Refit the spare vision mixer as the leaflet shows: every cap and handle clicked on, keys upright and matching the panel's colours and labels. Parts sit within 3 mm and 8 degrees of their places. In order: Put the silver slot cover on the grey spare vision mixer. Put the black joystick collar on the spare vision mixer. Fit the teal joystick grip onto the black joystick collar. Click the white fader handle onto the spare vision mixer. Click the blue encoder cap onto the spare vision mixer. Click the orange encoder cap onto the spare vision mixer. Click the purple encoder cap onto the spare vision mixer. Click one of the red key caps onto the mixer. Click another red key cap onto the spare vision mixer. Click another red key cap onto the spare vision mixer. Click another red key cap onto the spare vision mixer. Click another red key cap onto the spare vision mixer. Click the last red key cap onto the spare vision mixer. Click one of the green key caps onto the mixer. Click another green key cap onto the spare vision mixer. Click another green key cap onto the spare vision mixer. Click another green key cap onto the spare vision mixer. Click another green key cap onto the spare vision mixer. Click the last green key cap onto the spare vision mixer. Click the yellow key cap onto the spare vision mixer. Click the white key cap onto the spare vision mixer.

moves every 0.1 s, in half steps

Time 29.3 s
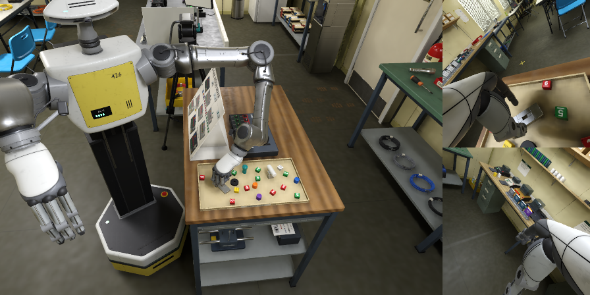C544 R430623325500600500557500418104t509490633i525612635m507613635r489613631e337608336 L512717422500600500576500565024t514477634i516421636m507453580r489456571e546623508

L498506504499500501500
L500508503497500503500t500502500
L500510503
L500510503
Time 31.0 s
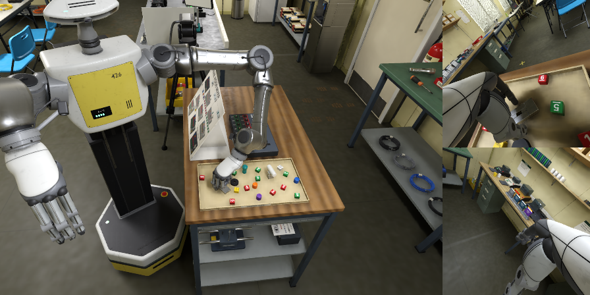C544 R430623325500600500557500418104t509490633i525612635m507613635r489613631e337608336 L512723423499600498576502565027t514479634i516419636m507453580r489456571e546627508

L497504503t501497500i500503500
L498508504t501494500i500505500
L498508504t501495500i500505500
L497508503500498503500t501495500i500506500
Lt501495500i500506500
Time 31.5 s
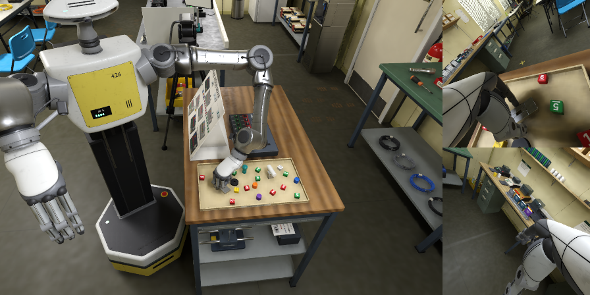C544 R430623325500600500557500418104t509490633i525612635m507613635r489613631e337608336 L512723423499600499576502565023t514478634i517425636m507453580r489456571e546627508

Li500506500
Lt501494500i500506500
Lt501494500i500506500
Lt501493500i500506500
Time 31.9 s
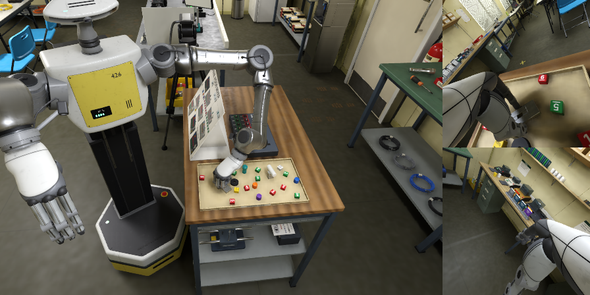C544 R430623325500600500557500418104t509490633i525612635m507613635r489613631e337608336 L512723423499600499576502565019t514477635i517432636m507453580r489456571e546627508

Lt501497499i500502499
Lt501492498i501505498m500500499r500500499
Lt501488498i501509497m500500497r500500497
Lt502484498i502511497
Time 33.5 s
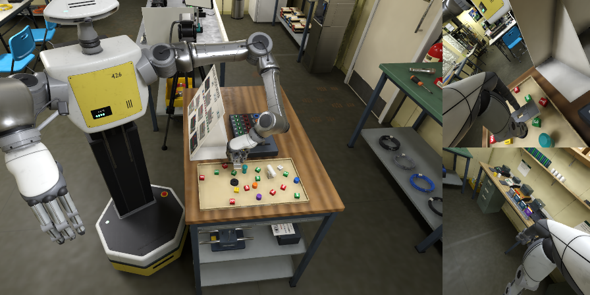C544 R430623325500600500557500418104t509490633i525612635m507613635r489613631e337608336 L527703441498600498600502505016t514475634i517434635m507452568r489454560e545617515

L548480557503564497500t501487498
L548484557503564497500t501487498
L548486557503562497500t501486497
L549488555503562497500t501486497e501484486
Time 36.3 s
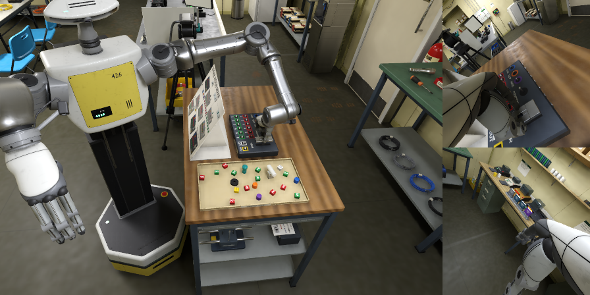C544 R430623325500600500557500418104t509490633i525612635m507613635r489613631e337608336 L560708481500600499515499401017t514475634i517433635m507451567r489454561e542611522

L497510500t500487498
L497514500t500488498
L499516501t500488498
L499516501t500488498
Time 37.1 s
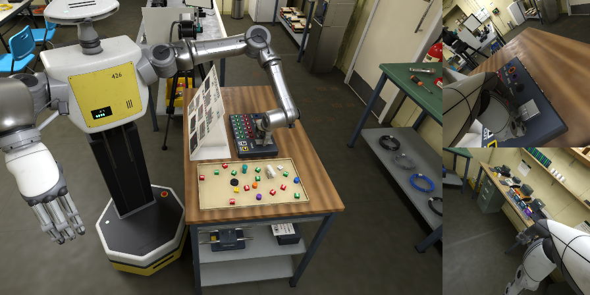C544 R430623325500600500557500418104t509490633i525612635m507613635r489613631e337608336 L560713481500600499515499401017t514476634i517434635m507451567r489454561e543613521

L497510503t500486497
L499508501t500486497
L499504501t500486497
Lt500486497
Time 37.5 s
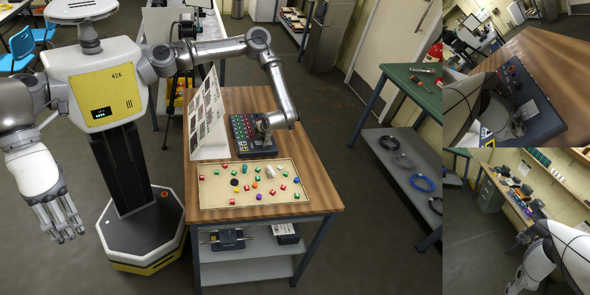C544 R430623325500600500557500418104t509490633i525612635m507613635r489613631e337608336 L560714481500600499515499401017t514476634i517434635m507451567r489454561e543614520

Lt500486497
Lt500486497
Lt500492499i500506499
Lt500499500i500501500
L497502503t500501500i500499500
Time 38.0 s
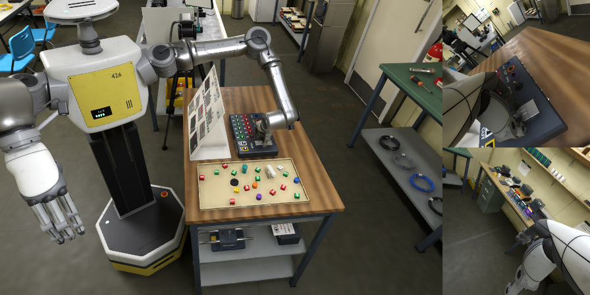C544 R430623325500600500557500418104t509490633i525612635m507613635r489613631e337608336 L560714481500600500515500401018t514477635i517434635m507451567r489454561e543614520

L497500503
Lt500500499i500498500
L499498501t500500499i500498500
L499494501t500504500i500494500
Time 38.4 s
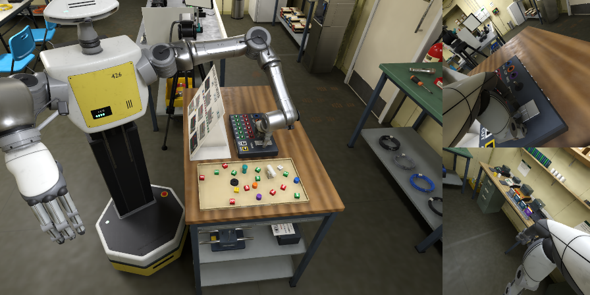C544 R430623325500600500557500418104t509490633i525612635m507613635r489613631e337609336 L560714481500600500515499401021t514479634i517433635m507451567r489454561e543614520

L499486501t499506500i499485500m500501505r500502505
L497480500m500501506r500503507
L496478498t500501500m499499508r500503507
L492472494500498500500t500498500i500498500m499500507r500501506
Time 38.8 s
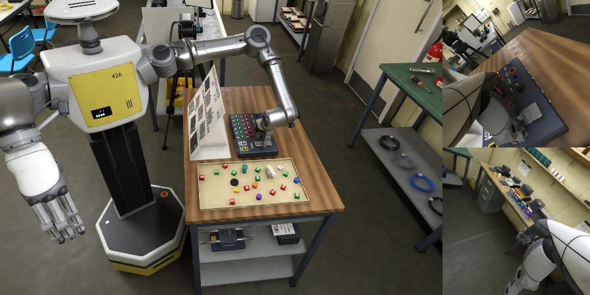C544 R430623325500600500557500418104t509490633i525612635m507613635r489613631e337608336 L560711481500600499515499401033t513484634i516419635m507452573r489457567e543612521

L485460484500492500500t501497500m500501506
L476452467500486500500t501497500
L462452448500478500500r500500501
L450460429500470500500m500500501e511502452
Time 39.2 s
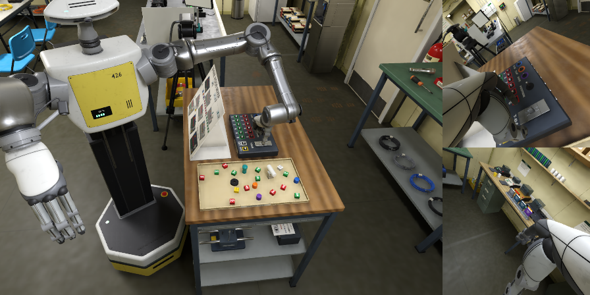C544 R430623325500600500557500418104t509490633i525612635m507613635r489613631e337608336 L556702474501600499524499403029t513481634i516419635m507453579r489457571e543611520

L442472420501466501500t500499500e513508440
L441482416501464501500
L441492416501464501500
L438502416499462501500
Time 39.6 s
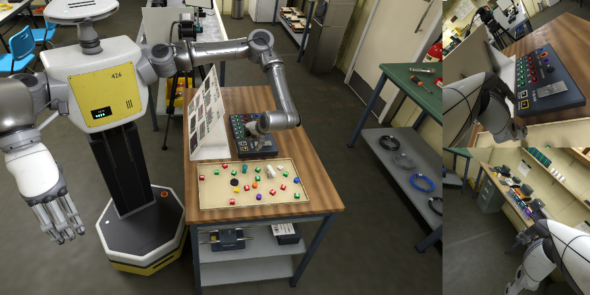C544 R430623325500600500557500418104t509490633i525612635m507613635r489613631e337608336 L544698457501600501548500412028t514480634i516419635m507453580r489457571e546613507

L438512416499462501500
L441522419499464501500
L442534420499466501500
L447544429499468501500
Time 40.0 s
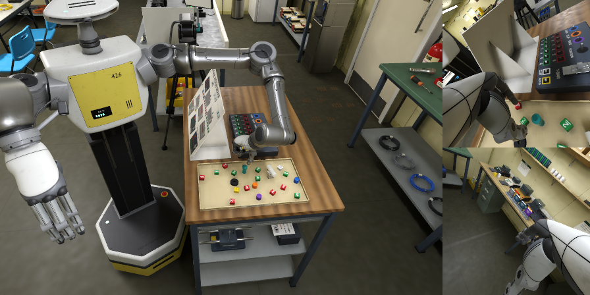C544 R430623325500600500557500418104t509490633i525612635m507613635r489613631e337608336 L533703439500600501569500428028t514480634i516419635m507453580r489457571e547621495

L457554442499474501500
L468556459499482501500
L480554475497488500500e495532464
L489544488497494500500e496524474
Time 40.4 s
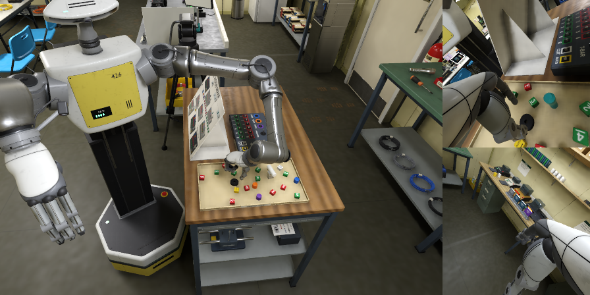C544 R430623325500600500557500418104t509490633i525612635m507613635r489613631e337608336 L526714429500600501579501439028t514480634i516419635m507453580r489457571e546629486

L493530498
L496516501
hold
hold
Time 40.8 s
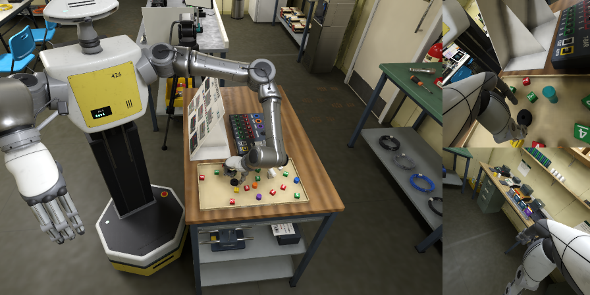C544 R430623325500600500557500418104t509490633i525612635m507613635r489613631e337608336 L525718428500600500579500439028t514480634i516419635m507453580r489457571e546631484

hold
L500502500501500501500
L501506499
L500512500501500501500
L499514501
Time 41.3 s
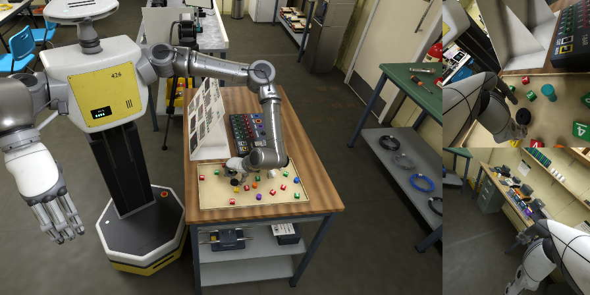C544 R430623325500600500557500418104t509490633i525612635m507613635r489613631e337608336 L526720428499600501580502439028t514480634i516419635m507453580r489457571e546632484

L499516501
L499516501
L499514501
L499510501
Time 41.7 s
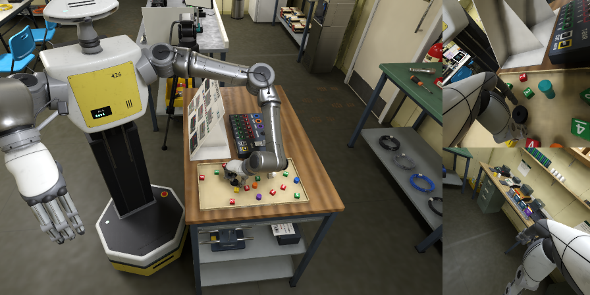C544 R430623325500600500557500418104t509490633i525612635m507613635r489613631e337608336 L526723428498600501580502439028t514480634i516419635m507453580r489457571e545634483

L499508501
L499508501
hold
hold
Lt500498500i500502500
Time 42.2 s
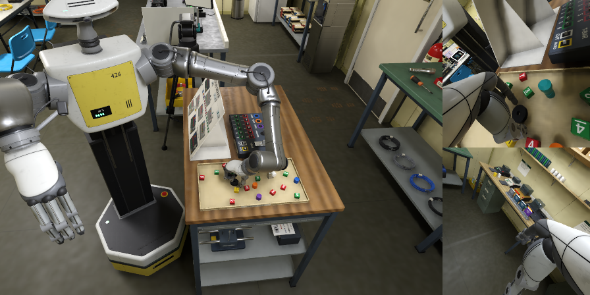C544 R430623325500600500557500418104t509490633i525612635m507613635r489613631e337608336 L526723428500600501580501440027t514479634i516419635m507453580r489457571e545634483

Lt501497500i500504500
hold
Li500504500
Lt501496500i500504500
hold
Lt500501500i500504500
Li500504500
Li500504500
Li500505500
Li500505500
Li500506500
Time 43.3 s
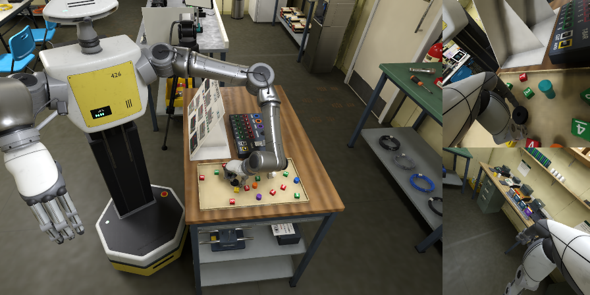C544 R429623325500600500557500418104t509490633i525612635m507613635r489613631e337608336 L526723428499600501580502440025t514480634i516425636m507453580r489457571e545634483

Li500506500
Li501507499
Li501508499
Li501509499
hold
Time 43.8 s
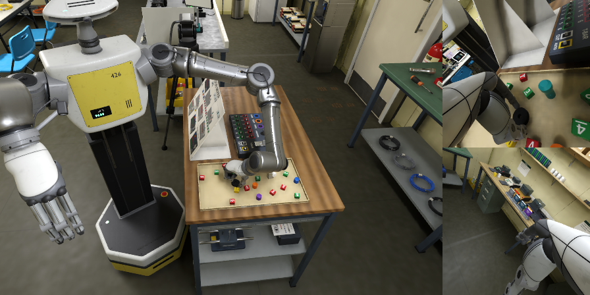C544 R429623325500600500557500418104t509490633i525612635m507613635r489613631e337608336 L526723428498600502580502439022t514480634i517430636m507453580r489457571e545635482

Lt500497500i500503499
Lt501492500i501507498m500500498r500500498
Lt501488499i502511497m500500496r500500497
Lt501488499r500500497
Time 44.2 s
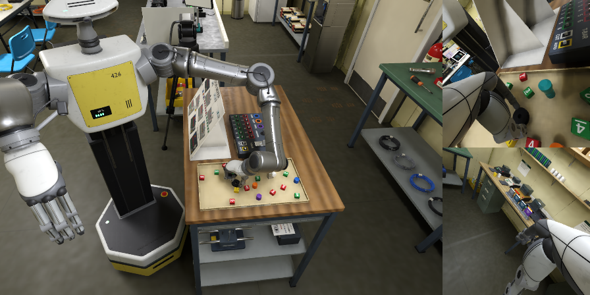C544 R430623325500600500557500418104t509490633i525612635m507613635r489613631e337608336 L526723428499600501580501440020t514479634i517432635m507453577r489457569e545634483

Lt501488498i502512497m500500497r500500497
Lt501487498i501512497m500500497r500500497
Lt501487498m500500497r500500497
Lt501487498m500500497r500500497
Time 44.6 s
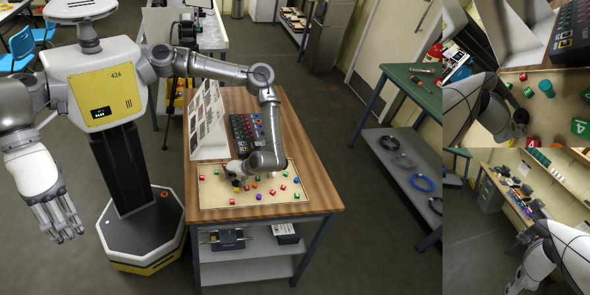C544 R429623325500600500557500418104t509490633i525612635m507613635r489613631e337608336 L526723428499600501580501439020t514479634i517433635m507453574r489457565e545634483

Lt501487498m500500497r500499497
Lt501487498m500500497r500499497
Lt501487498m500500497
Lt501487498m500500497r500499498
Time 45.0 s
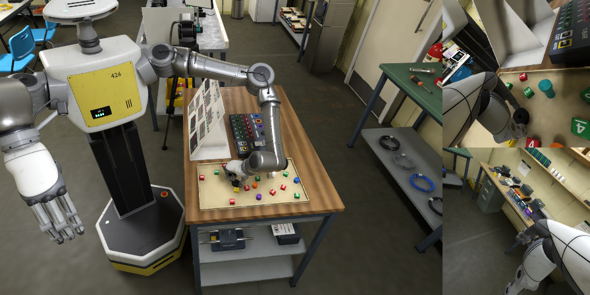C544 R429623325500600500557500418104t509490633i525612635m507613635r489613631e337608336 L526723428499600501579501439020t514479634i517433635m507453570r489456562e545634483

Lt501487498m500499498
Lt501487498m500499498r500498499
Lt501487498
L500502503t501487498
L498494504t501487498
L502476509501498501500t501487498
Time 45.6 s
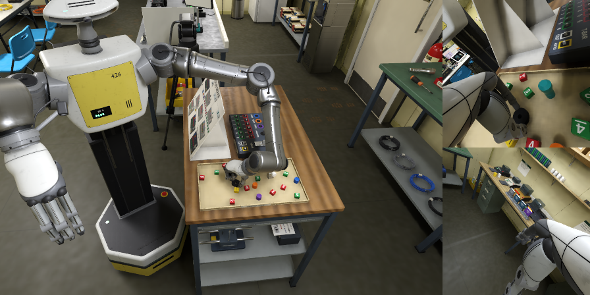C544 R430623325500600500557500418104t509490633i525612635m507613635r489613631e337608336 L526723428499600501579502439020t514478634i516433636m507452567r489454561e545634483

L506454516500496500500t501487498
L514438533500494500500t501487498
L524430554500490500500t501487498
L536430570500484500500t501487498
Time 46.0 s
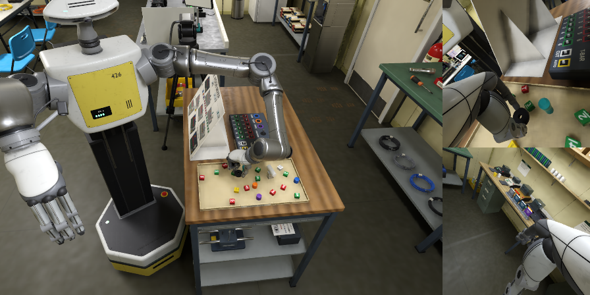C544 R430623325500600500557500418104t509490633i525612635m507613635r489613631e337608336 L529711435499600501582501443020t514478634i516432636m507452567r489454561e547626492

L544440582500482500500t501488498
L546450590501482501500t501488498
L549460593501482501500t501488498
L548466596500480500500t501487498
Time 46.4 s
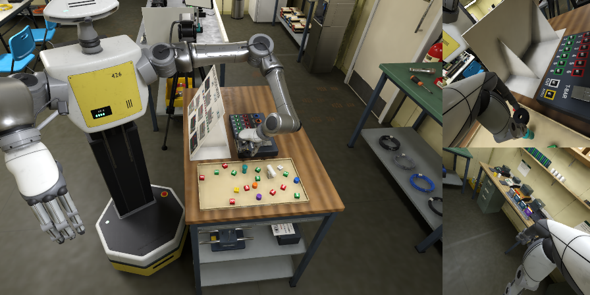C544 R430623325500600500557500418104t509490633i525612635m507613635r489613631e337608336 L539700453499600500589501455020t514478634i516432636m507452567r489454561e545616513

L548472596500480500500t501487498
L550480598501480499500t501488498
L550486598501480499500t500488498
L550494598501480499500t500488498
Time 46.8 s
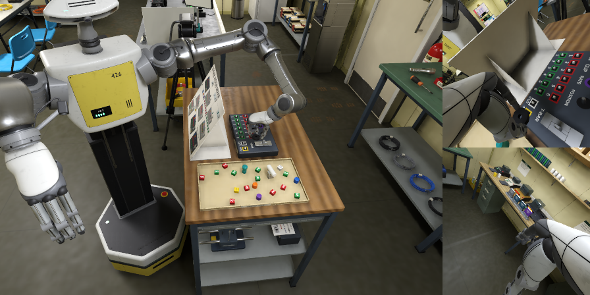C544 R430623325500600500557500418104t509490633i525612635m507613635r489613631e337608336 L549696474499600500595501469020t514478634i516432636m507452567r489454561e540609530

L551502599501478499500t500487498
L546510593501480499500t500487498
L538520581499484499500t500487498
L530530564500488497500t500487497
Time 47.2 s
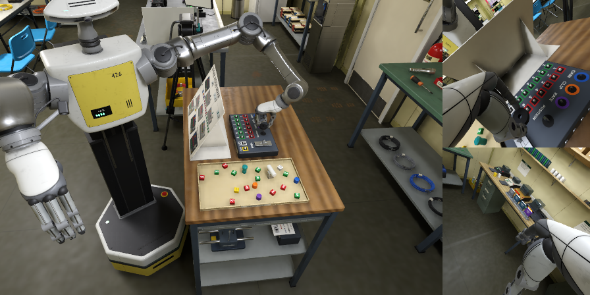C544 R430623325500600500557500418104t509490633i525612635m507613635r489613631e337608336 L559698494499600499599501483020t514478634i516432636m507452567r489454561e535606539

L522536545501490499500t500487497
L510532523t500488497
L502524511t500488498
L498514504t500488498
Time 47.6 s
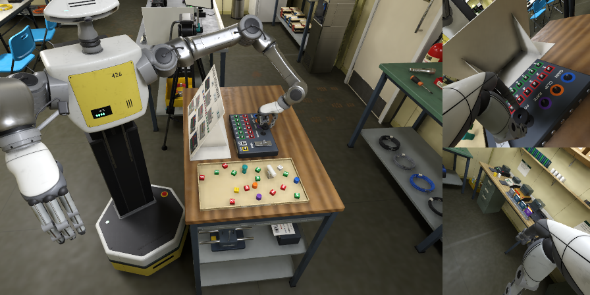C544 R430623325500600500557500418104t509490633i525612635m507613635r489613631e337608336 L563705500499600500599501487020t514478634i516432636m507452567r489454561e536609539

Lt500488498
Lt500487498
Lt500487498
Lt500487498
Lt500488498
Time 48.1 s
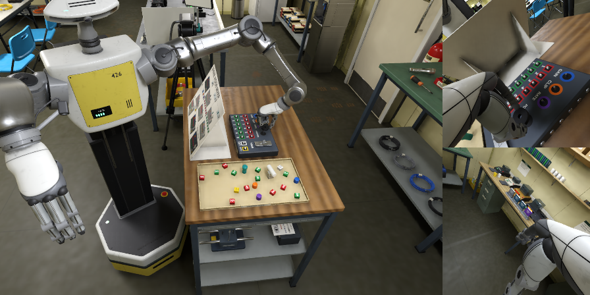C544 R430623325500600500557500418104t509490633i525612635m507613635r489613631e337608336 L563706500499600500599501487020t514478634i516432636m507452567r489454561e536609539

Lt500488498
L496496498t500488498
Lt500487498
Lt500487498
Lt500487498
Lt500488498
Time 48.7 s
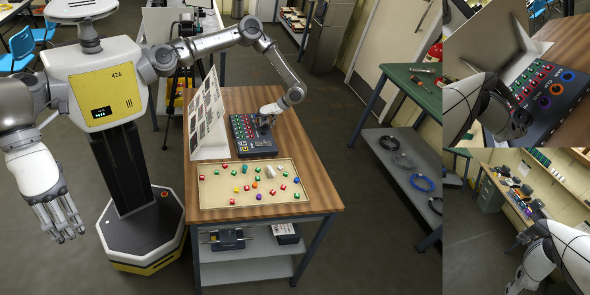C544 R430623325500600500557500418104t509490633i525612635m507613635r489613631e337608336 L563706500500600500599500487020t514478634i516432636m507452567r489454561e536609539

Lt500488497
L494502500t500487497
L492504500t500487498
L490504501t499488498
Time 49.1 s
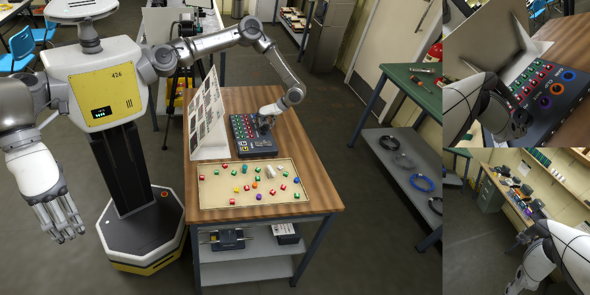C544 R430623325500600500557500418104t509490633i525612635m507613635r489613631e337608336 L562707500500600500599501487020t514478634i516432636m507452567r489454561e536609539

L493502501499498499500t499488498
L496502501t499487498
L496504501t499487498
L496506501t499487498
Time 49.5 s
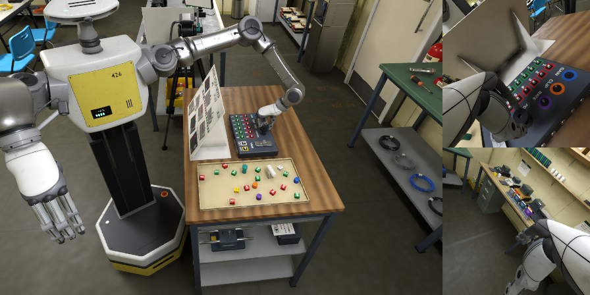C544 R430623325500600500557500418104t509490633i525612635m507613635r489613631e337608336 L562708500500600500599500488020t514478634i516432636m507452567r489454561e536609539

L497508500t499487497
L497510500t499487497
L497510500t499487497
L496508501t499487498
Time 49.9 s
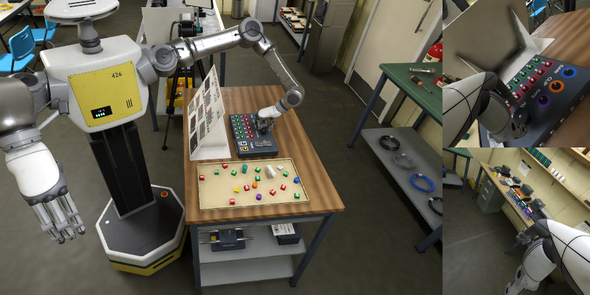C544 R430623325500600500557500418104t509490633i525612635m507613635r489613631e337608336 L562711500500600500599500488020t514478634i516432636m507452567r489454561e536611538

L496508501t499487498e506502486
L497508500t499487498e506502486
L497508500t499487498i502511497e506506489
L497510503t499487498e506512492
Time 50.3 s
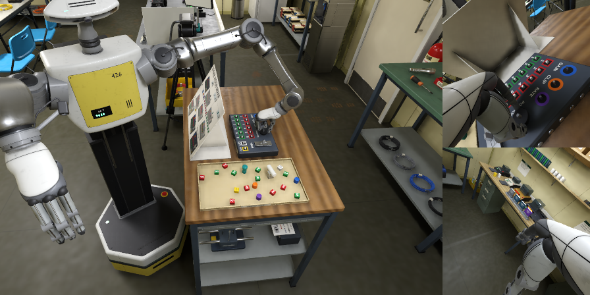C544 R430623325500600500557500418104t509490633i525612635m507613635r489613631e337608336 L562714500500600500599500488020t514478634i517432636m507452567r489454561e537611537

L497510500t499487498e505512493
L497504500t499487497
Lt499487497
Lt499487497
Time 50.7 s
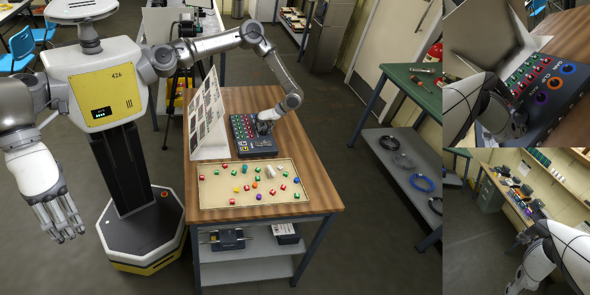C544 R430623325500600500557500418104t509490633i525612635m507613635r489613631e337609336 L562714500500600500599500488020t514478634i517432636m507452567r489454561e537612536

Lt499487498
Lt499490498i501508497
L497500500t499497499i500503499
L497502500t500501500i500499500
L497500500
hold
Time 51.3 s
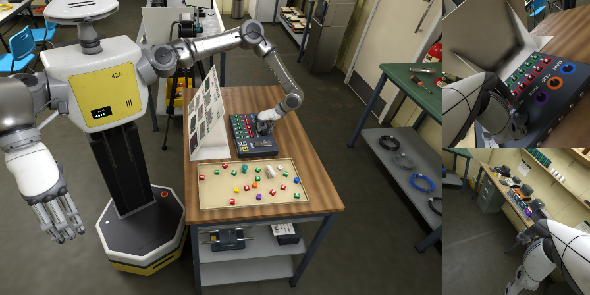C544 R430623325500600500557500418104t509490633i525612635m507613635r489613631e337609336 L562714500500600500599500488022t513481634i517432635m507452567r489454561e537612536

L499498501t500500499i500498500
L499496501t500502500i500495500
L496490501t499505500i499489500m500501504r500501503
L496482501i499487500m500501506r500502506
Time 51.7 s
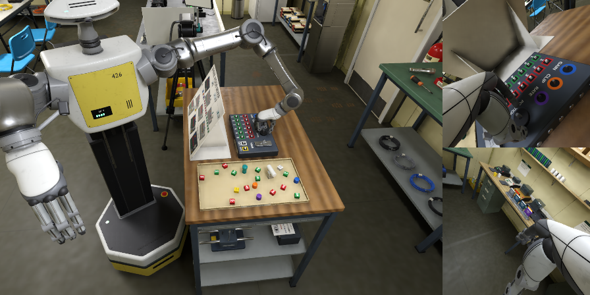C544 R430623325500600500557500418104t509490633i525612635m507613635r489613631e337609336 L562713500500600500599500488029t513483634i517424636m507452570r489454562e537611537

L497476500t500502500i500492500m499500508r500503507
L495474497t500498500i500497500m499500507r500502507
L490464485i500501500m500500506
L483452469t501497500r500500503
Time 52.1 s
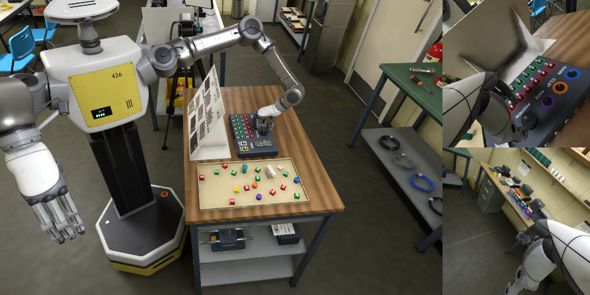C544 R430623325500600500557500418104t509490633i525612635m507613635r489613631e337609336 L561707498500600500599500488031t513483634i516419635m507453578r489457570e536609538

L472448445t501497500m500500502
L462452421t501497500m500500501
L456464408
L453476400501502501500
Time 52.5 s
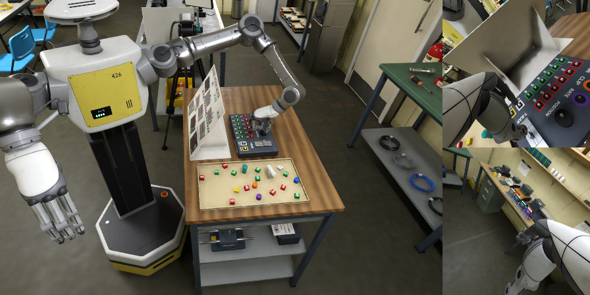C544 R430623325500600500557500418104t509490633i525612635m507613635r489613631e337609336 L553698481501600500599499488027t514480634i516419635m507453580r489457571e537607536

L452488398
L450500399
L450510399
L453518402
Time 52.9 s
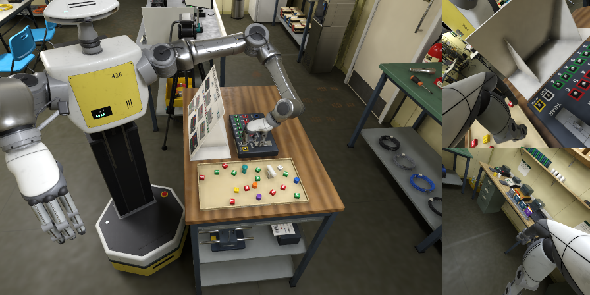C544 R430623325500600500557500418104t509490633i525612635m507613635r489613631e337608336 L544699459500600501599500487027t514480634i516419635m507453580r489457571e542613524

L458530414e521534428
L463538428e517532432
L474542450
L485542471
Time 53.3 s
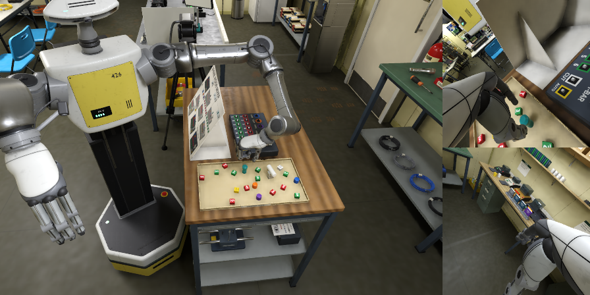C544 R430623325500600500557500418104t509490633i525612635m507613635r489613631e337608336 L538708445500600501599500487027t514480634i516419635m507453580r489457571e546619511

L491532490
L496520498
hold
hold
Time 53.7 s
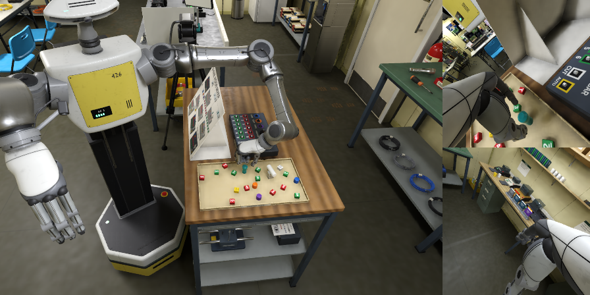C544 R430623325500600500557500418104t509490633i525612635m507613635r489613631e337608336 L537712444500600500599500487027t514480634i516419635m507453580r489457571e546622509

L497498500
hold
L499500501i500502500
L499506501t501496500i500505500
L499514501i500505500
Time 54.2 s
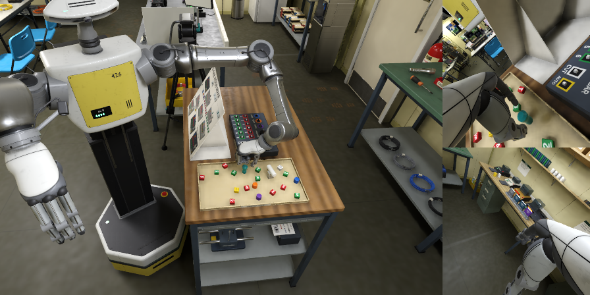C544 R430623325500600500557500418104t509490633i525612635m507613635r489613631e337608336 L537713444500600500599500487024t514478634i516423636m507453580r489457571e546623509

L497518500t501496500i500505500
L497518500t501497500i500505500
L497512503t501497500i500505500
L497506503t501497500i500505500
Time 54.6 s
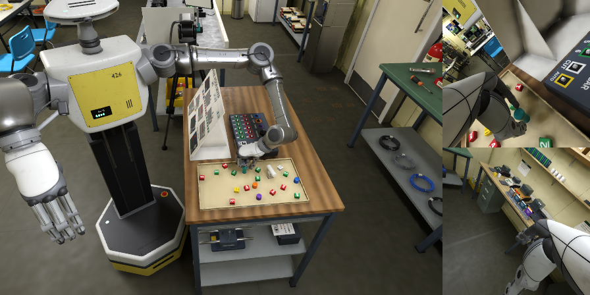C544 R430623325500600500557500418104t509490633i525612635m507613635r489613631e337608336 L537717444500600500599500487017t515474634i517428636m507453580r489457571e546625508

Lt501497500i500505500
Lt500497500i500506500
Lt500497501i500506500
Lt500497501i500506500
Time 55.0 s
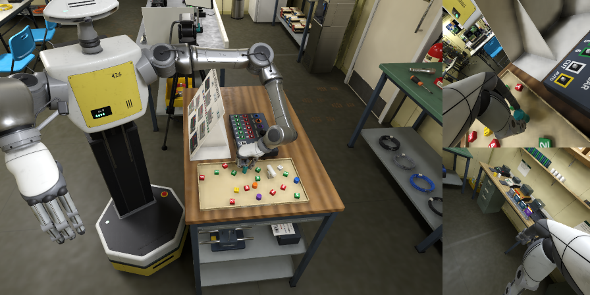C544 R430623325500600500557500418104t509490633i525612635m507613635r489613631e337608336 L537717444500600500599500487011t515471635i517434636m507453580r489457571e546625508

Lt500495499i501507498
Lt502480493i504520492m500500498r500500498
Lt503467486i506531484m500500496r500500497
Lt504463484i506534482r500500497
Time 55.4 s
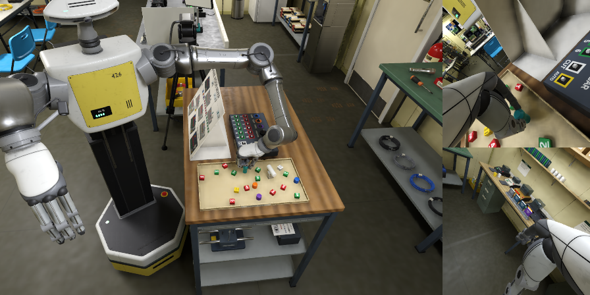C544 R430623325500600500557500418104t509490633i525612635m507613635r489613631e337608336 L537717444500600500599500487008t515469634i518437635m507453577r489457569e546625508

Lt504463484i506535481m500500497r500500497
L499496501t504463485m500500497r500500497
L499488501t504463484m500500497r500500497
L498478504t504463484m500500497r500500497
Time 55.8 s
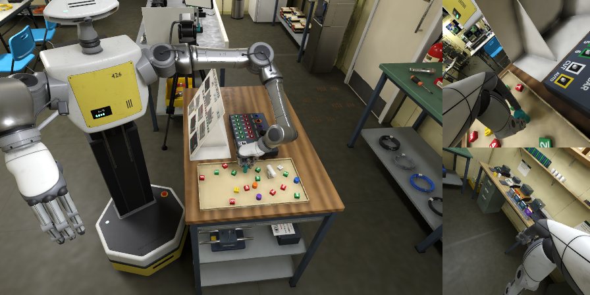C544 R430623325500600500557500418104t509490633i525612635m507613635r489613631e337608336 L537715444500600500599500487008t515469634i517437635m507453573r489457565e546625508

L502462511t505463484m500500497r500499497
L509446525499498501500t505463484m500500497r500499497
L520436546499494501500t505463484m500500497
L532434568500490500500t505463484m500500497r500499498
